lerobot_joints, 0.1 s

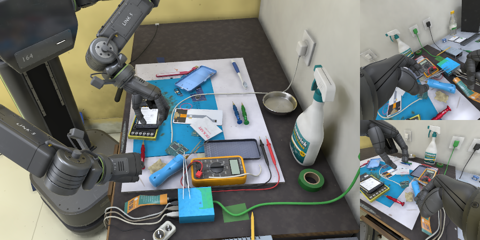R joints 100 19 -136 47 3 62 134, 618 -87 113, -44 37 -82, 64 77 0, 0, tips 18 37 68, 15 37 103, 5 36 63, -8 34 55, -18 32 50. L joints 108 16 -111 98 57 -81 132, 593 17 165, 30 -19 -93, -78 -61 -13, 30, tips 13 -18 104, 20 -60 105, 5 -61 105, -8 -34 56, -17 -33 50. Torso joints 610. Camera 1048 -332 707, -51 51 -69, 73 68 -5
{"right_j1.pos": 100.2, "right_j2.pos": 18.5, "right_j3.pos": -136.2, "right_j4.pos": 46.9, "right_j5.pos": 3.3, "right_j6.pos": 61.7, "right_j7.pos": 133.8, "right_grip.pos": 0, "right_thumb_x.pos": 17.9, "right_thumb_y.pos": 36.5, "right_thumb_z.pos": 67.6, "right_index_x.pos": 15.3, "right_index_y.pos": 37.1, "right_index_z.pos": 103.5, "right_middle_x.pos": 5.2, "right_middle_y.pos": 36.3, "right_middle_z.pos": 62.8, "right_ring_x.pos": -8.4, "right_ring_y.pos": 33.8, "right_ring_z.pos": 55.4, "right_little_x.pos": -18.4, "right_little_y.pos": 32.3, "right_little_z.pos": 50.1, "left_j1.pos": 107.6, "left_j2.pos": 15.7, "left_j3.pos": -110.9, "left_j4.pos": 97.8, "left_j5.pos": 56.6, "left_j6.pos": -80.9, "left_j7.pos": 132.0, "left_grip.pos": 37, "left_thumb_x.pos": 12.7, "left_thumb_y.pos": -18.2, "left_thumb_z.pos": 104.2, "left_index_x.pos": 19.8, "left_index_y.pos": -60.1, "left_index_z.pos": 105.1, "left_middle_x.pos": 5.2, "left_middle_y.pos": -60.9, "left_middle_z.pos": 104.9, "left_ring_x.pos": -8.4, "left_ring_y.pos": -33.7, "left_ring_z.pos": 56.0, "left_little_x.pos": -17.5, "left_little_y.pos": -32.9, "left_little_z.pos": 50.1, "t1.pos": 610.2}

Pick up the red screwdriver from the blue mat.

{"right_j1.pos": 100.2, "right_j2.pos": 18.5, "right_j3.pos": -136.2, "right_j4.pos": 46.8, "right_j5.pos": 3.3, "right_j6.pos": 61.7, "right_j7.pos": 133.8, "right_grip.pos": 0, "right_thumb_x.pos": 17.9, "right_thumb_y.pos": 37.0, "right_thumb_z.pos": 67.3, "right_index_x.pos": 15.1, "right_index_y.pos": 38.5, "right_index_z.pos": 103.6, "right_middle_x.pos": 5.2, "right_middle_y.pos": 36.3, "right_middle_z.pos": 62.7, "right_ring_x.pos": -8.3, "right_ring_y.pos": 33.8, "right_ring_z.pos": 55.3, "right_little_x.pos": -18.4, "right_little_y.pos": 32.3, "right_little_z.pos": 50.0, "left_j1.pos": 107.0, "left_j2.pos": 6.7, "left_j3.pos": -116.5, "left_j4.pos": 89.6, "left_j5.pos": 69.6, "left_j6.pos": -82.7, "left_j7.pos": 130.5, "left_grip.pos": 37, "left_thumb_x.pos": 12.8, "left_thumb_y.pos": -17.9, "left_thumb_z.pos": 104.2, "left_index_x.pos": 19.7, "left_index_y.pos": -60.2, "left_index_z.pos": 105.1, "left_middle_x.pos": 5.2, "left_middle_y.pos": -61.0, "left_middle_z.pos": 104.9, "left_ring_x.pos": -8.6, "left_ring_y.pos": -33.6, "left_ring_z.pos": 55.8, "left_little_x.pos": -17.9, "left_little_y.pos": -32.6, "left_little_z.pos": 50.1, "t1.pos": 610.1}
